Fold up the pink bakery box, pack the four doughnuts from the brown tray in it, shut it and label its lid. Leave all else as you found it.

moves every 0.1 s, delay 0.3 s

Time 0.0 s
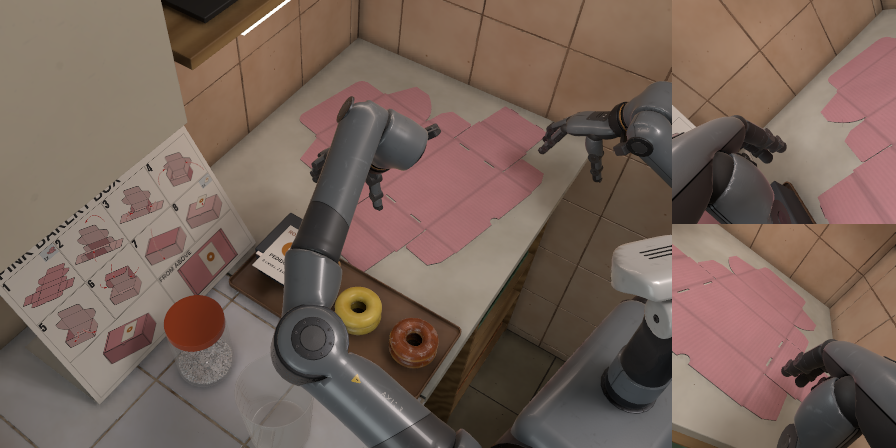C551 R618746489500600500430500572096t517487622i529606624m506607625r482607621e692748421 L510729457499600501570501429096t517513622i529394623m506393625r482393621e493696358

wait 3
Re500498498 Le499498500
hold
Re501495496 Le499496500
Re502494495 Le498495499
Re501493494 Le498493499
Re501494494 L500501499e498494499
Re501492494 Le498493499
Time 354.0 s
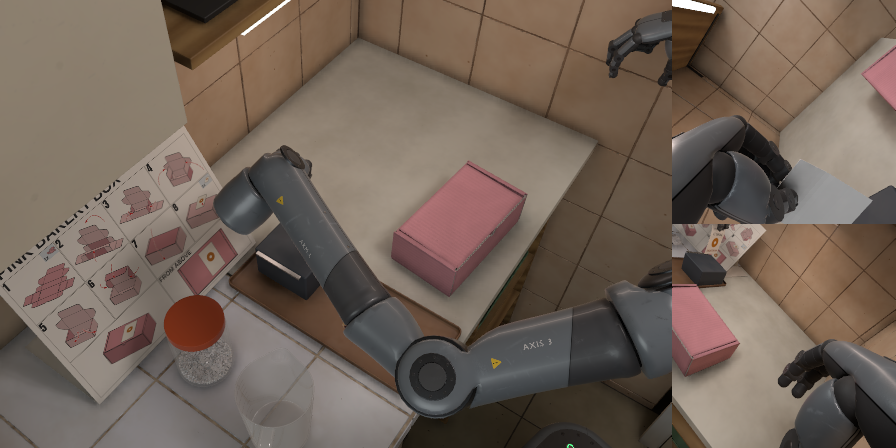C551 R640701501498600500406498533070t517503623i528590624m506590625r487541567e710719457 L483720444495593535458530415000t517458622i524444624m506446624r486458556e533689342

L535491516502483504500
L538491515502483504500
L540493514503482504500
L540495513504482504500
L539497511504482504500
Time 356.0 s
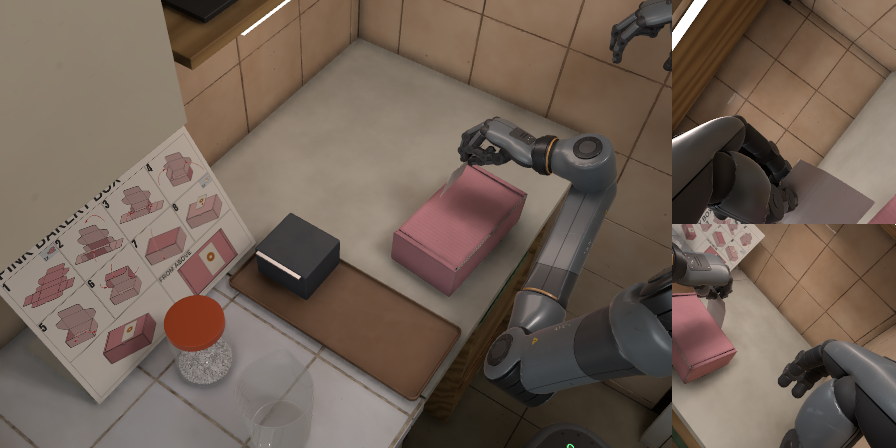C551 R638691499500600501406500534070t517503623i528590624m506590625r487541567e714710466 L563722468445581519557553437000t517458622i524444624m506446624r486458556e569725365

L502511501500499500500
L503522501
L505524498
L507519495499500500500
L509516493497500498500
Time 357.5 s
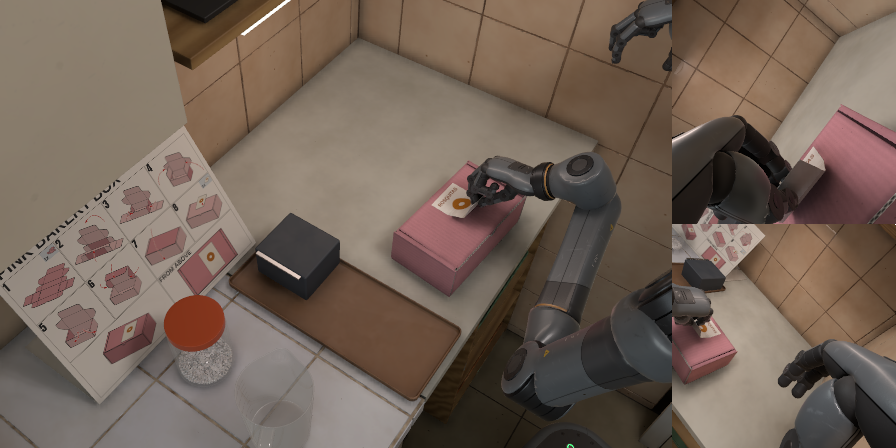C551 R637691499500600501406500534070t517503623i528590624m506590625r487541567e714710466 L570744462459591502564531430000t517458623i524444624m506447624r486458556e576729362

L500498502495500496500t500501500
L499498501495500496500t500501500i500499500m500499500
L499500501496500496500t500502500i500498500m500497500
L500502501496500496500t500507500i501494500m500494500r500501503
L499504500495500496500t501506500i500497500m500496500r500501505
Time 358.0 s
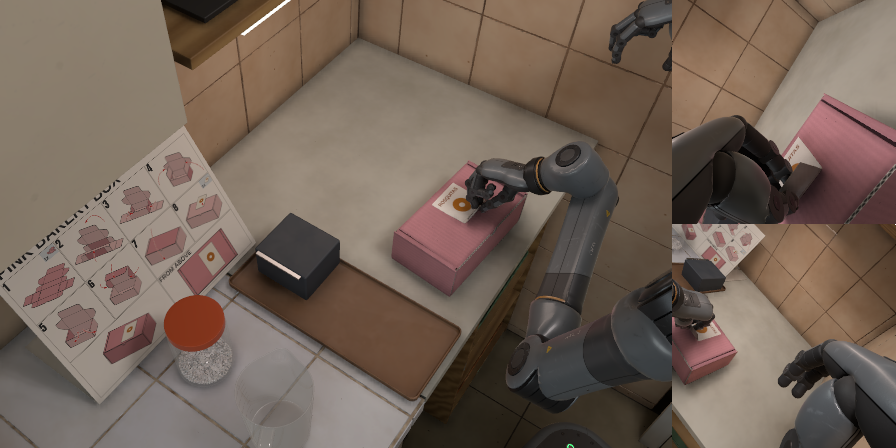C551 R637691499500600501406500534070t517503623i528590624m506590625r487541567e714710466 L571747462469595491566515426000t516460623i524443624m506446623r486458556e578729365

L499505500495500496500t501510500i500495500m500494501r500501505
L499506501496500496500t500509501r500501506
L500505500496500496500t500509501i500497501m500496501r500501505
L500504499496500496500t500508501i500497501m500496501r500501504
L500503499t500506500r500500503
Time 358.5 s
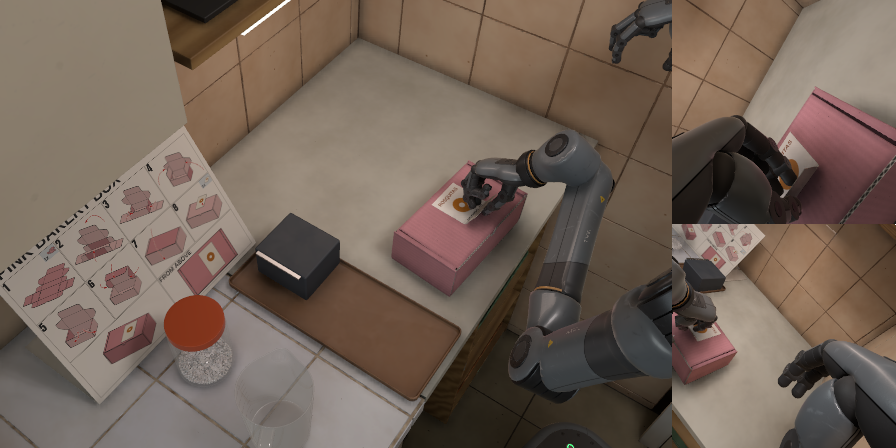C551 R638691499500600501406500534070t517503623i528590624m506590625r487541567e714710466 L571749462476595483567503426011t517467623i525439624m506440624r487459560e579728368

L500501499499500499500t499505500i500497500m500496500
L501500498t499505500i500495500r500500501
L501500498i501494501m500497500
L501500498t499503500i501493500m500497500
Lt499504499i501492500m500496500
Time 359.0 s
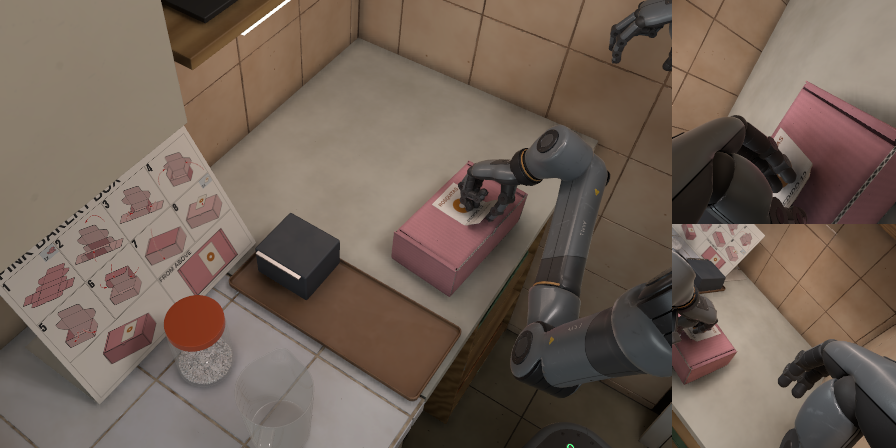C551 R637691499500600501406500534070t517503623i528590624m506590625r487541567e714710466 L571751462481596478567496426025t518477624i525436624m506434625r487460566e580728370

L501500498499500499500t500503500i501491500
Lt501500500i501493500m500497500
L501500499t500499500i501493500m500497500
L501500499t500501500i501493500m500496500
L501501499
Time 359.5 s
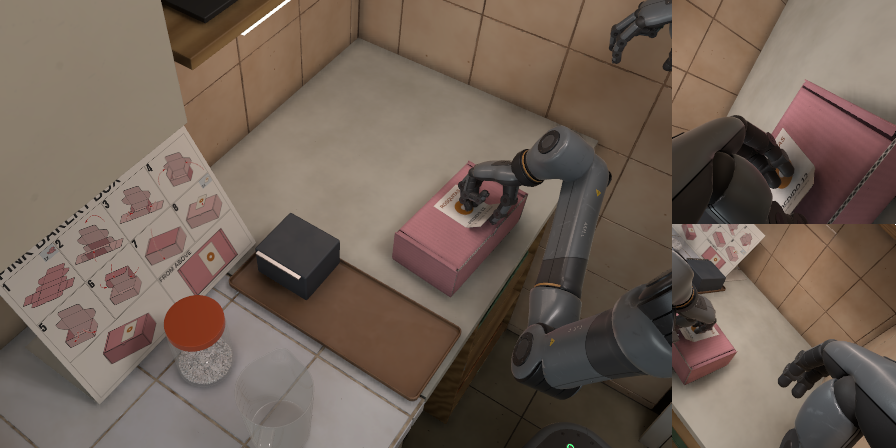C551 R638691499500600501406500534070t517503623i528590624m506590625r487541567e714710466 L571751461482596477567495426037t516482623i526427624m506429625r487460567e580728369

L501501499t500503500i500495500m500496500
L501500499
L500500499t500502500i500497501
hold
Li500499501
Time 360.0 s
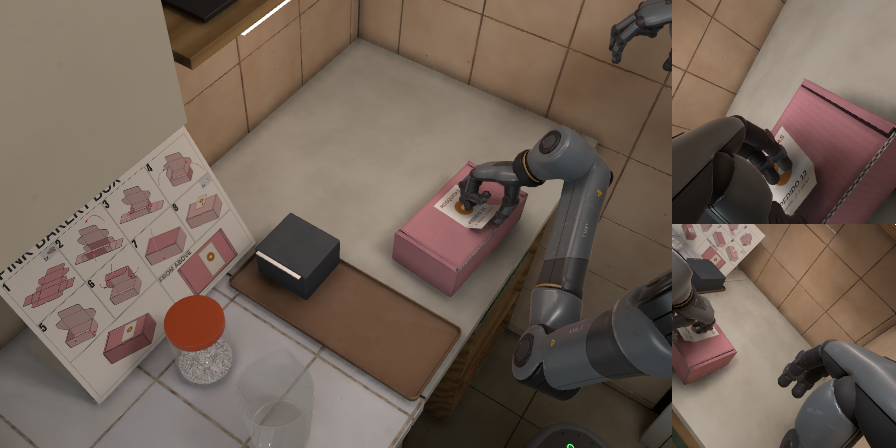C551 R638691499500600501406500534070t517503623i528590624m506590625r487541567e714710466 L572751461482596477567495426044t517482623i527420624m506424625r487460567e581728369

Li500500501
Li500501500
Lt500502500i500499500m500498500
L500501499
L501501498t500503501i500498500m500497500
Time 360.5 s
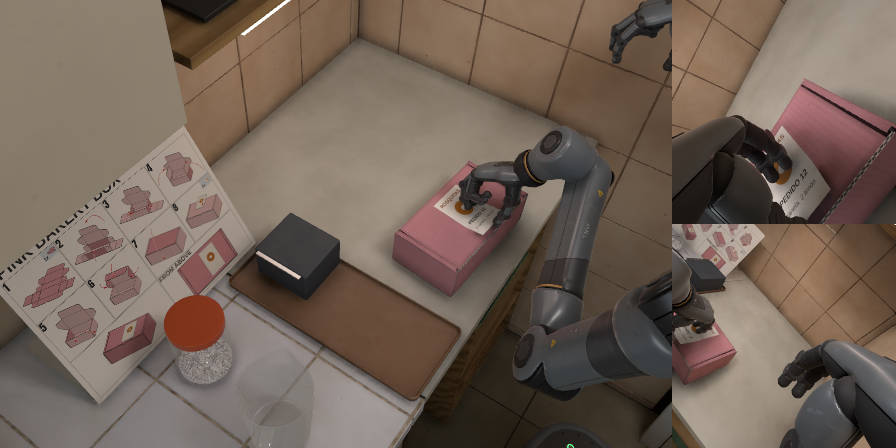C551 R638691499500600501406500534070t517503623i528590624m506590625r487541567e714710466 L572750460482596477567495426047t517484623i527419625m506422625r487460567e581729369

L501501498t500503501i500497500m500497500
L501501498t500503500i500497499m500497500
L501501498t500503500i500496500m500497500
L501500498t500503500i500496500m500497500
L501494498t500505500i500495500m500495500
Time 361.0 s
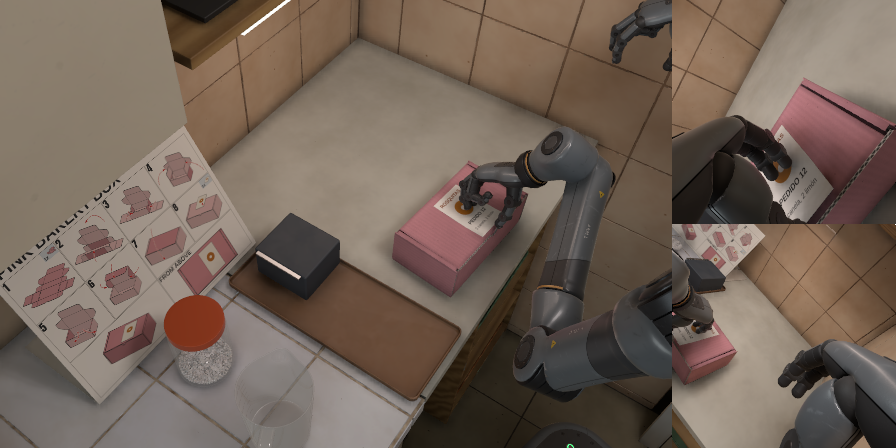C551 R638691499500600501406500534070t517503623i528590624m506590625r487541567e714710466 L573750460482596477567495426053t516488624i527417625m506419625r487460567e581729368

L500489499t500503500m500497500
L498487501502499499500t500505500i500497500m500495500
L495489504504498498500i500499500e495498502
L490493508509496496500t501504500m500497500e489497497
L486498511513495494500i500499500m500498500e486497492
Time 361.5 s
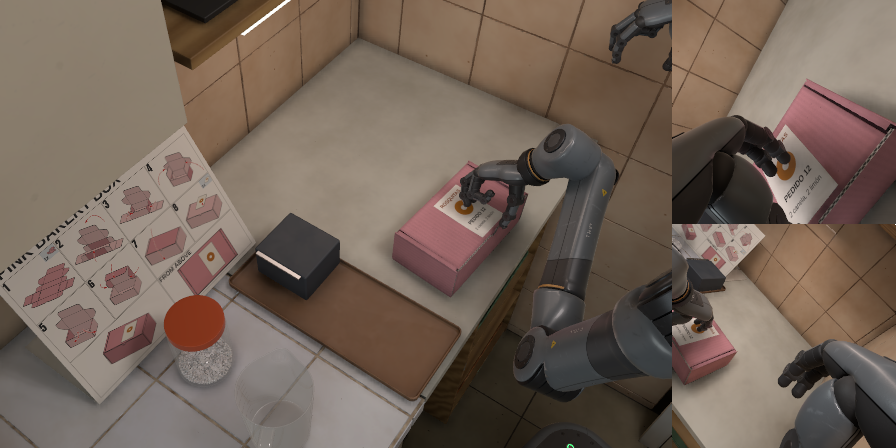C551 R637691499500600501406500534070t517503623i528590624m506590625r487541567e714710466 L573747459482596477567495426064t516493624i527411625m506414625r487460567e581729368

L484502512514494494500e491499489
L486504511514494494500e497502489
L492508507509497496500m500499500
L497512502
L500514500
